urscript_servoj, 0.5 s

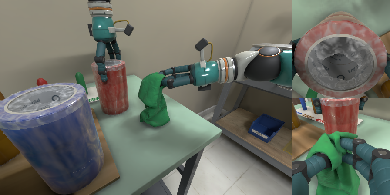R joints 44 50 -45 94 -57 30 -157, 528 -56 134, 34 90 -27, 94 -35 1, 0, tips 0 -10 144, 12 5 145, -12 5 145. L joints 99 33 -88 57 -77 81 -145, 585 101 146, 0 -1 -100, -99 12 0, 98, tips 0 58 146, 12 -56 147, -12 -58 147. Torso joints 483. Base. Head -2 30. Camera 198 -3 264, 87 -3 -50, -3 -100 0
servoj([0.7762, 0.8797, -0.7849, 1.6347, -0.9938, 0.5196, -2.7426]) # right
rq_move(255) # right
set_thumb([0.000, -0.010, 0.144]) # right
set_index([0.012, 0.005, 0.145]) # right
set_middle([-0.012, 0.005, 0.145]) # right
servoj([1.7289, 0.5839, -1.5421, 0.9932, -1.3427, 1.4075, -2.5265]) # left
rq_move(58) # left
set_thumb([0.000, 0.058, 0.146]) # left
set_index([0.012, -0.056, 0.147]) # left
set_middle([-0.012, -0.058, 0.147]) # left
set_torso([0.483])
set_base([0.000, 0.000, 0.0000])
set_head([-0.0349, 0.5230])

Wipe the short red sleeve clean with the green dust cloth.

servoj([0.8262, 0.6982, -0.8612, 1.4427, -0.9848, 0.4875, -2.6483]) # right
set_thumb([0.000, 0.017, 0.128]) # right
set_index([0.012, -0.015, 0.134]) # right
set_middle([-0.012, -0.016, 0.134]) # right
servoj([1.7259, 0.5797, -1.5426, 0.9862, -1.3426, 1.4077, -2.5290]) # left
rq_move(88) # left
set_thumb([0.000, 0.024, 0.144]) # left
set_index([0.012, -0.028, 0.146]) # left
set_middle([-0.012, -0.031, 0.147]) # left
set_base([0.000, 0.000, 0.0001])
